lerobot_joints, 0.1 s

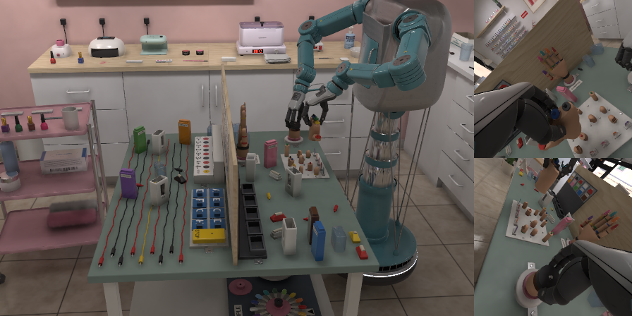R joints 68 25 -108 97 32 -38 49, 403 -9 85, -1 -2 -100, 62 79 -2, 44, tips 14 17 124, 21 75 125, 4 77 126. L joints 65 69 -94 136 23 -68 82, 377 253 202, 0 0 -100, -100 0 0, 24, tips 15 -25 124, 22 -64 125, 4 -64 125. Torso joints 417. Base. Camera 765 1960 921, -5 -89 -45, -100 5 0
{"right_j1.pos": 67.6, "right_j2.pos": 24.6, "right_j3.pos": -108.1, "right_j4.pos": 97.0, "right_j5.pos": 31.7, "right_j6.pos": -38.3, "right_j7.pos": 49.1, "right_grip.pos": 46, "right_thumb_x.pos": 14.3, "right_thumb_y.pos": 16.7, "right_thumb_z.pos": 124.4, "right_index_x.pos": 21.1, "right_index_y.pos": 75.1, "right_index_z.pos": 125.0, "right_middle_x.pos": 3.9, "right_middle_y.pos": 76.7, "right_middle_z.pos": 125.7, "left_j1.pos": 65.3, "left_j2.pos": 69.1, "left_j3.pos": -93.6, "left_j4.pos": 135.7, "left_j5.pos": 23.5, "left_j6.pos": -67.9, "left_j7.pos": 82.0, "left_grip.pos": 26, "left_thumb_x.pos": 15.0, "left_thumb_y.pos": -24.8, "left_thumb_z.pos": 124.1, "left_index_x.pos": 21.9, "left_index_y.pos": -64.2, "left_index_z.pos": 125.2, "left_middle_x.pos": 4.3, "left_middle_y.pos": -64.4, "left_middle_z.pos": 124.8, "t1.pos": 417.5, "forward.pos": 0.0, "left.pos": 0.0, "turn_left.pos": 0.0}

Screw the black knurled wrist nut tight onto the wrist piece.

{"right_j1.pos": 66.9, "right_j2.pos": 24.2, "right_j3.pos": -108.2, "right_j4.pos": 96.2, "right_j5.pos": 31.2, "right_j6.pos": -37.8, "right_j7.pos": 49.1, "right_grip.pos": 30, "right_thumb_x.pos": 16.3, "right_thumb_y.pos": 24.6, "right_thumb_z.pos": 123.5, "right_index_x.pos": 20.6, "right_index_y.pos": 70.2, "right_index_z.pos": 124.6, "right_middle_x.pos": 4.4, "right_middle_y.pos": 73.7, "right_middle_z.pos": 125.1, "left_j1.pos": 65.4, "left_j2.pos": 69.1, "left_j3.pos": -93.6, "left_j4.pos": 135.9, "left_j5.pos": 23.5, "left_j6.pos": -68.0, "left_j7.pos": 82.0, "left_grip.pos": 10, "left_thumb_x.pos": 16.4, "left_thumb_y.pos": -44.8, "left_thumb_z.pos": 118.1, "left_index_x.pos": 21.0, "left_index_y.pos": -54.2, "left_index_z.pos": 122.4, "left_middle_x.pos": 4.1, "left_middle_y.pos": -54.4, "left_middle_z.pos": 120.8, "t1.pos": 417.5, "forward.pos": 0.0, "left.pos": 0.0, "turn_left.pos": 0.0}
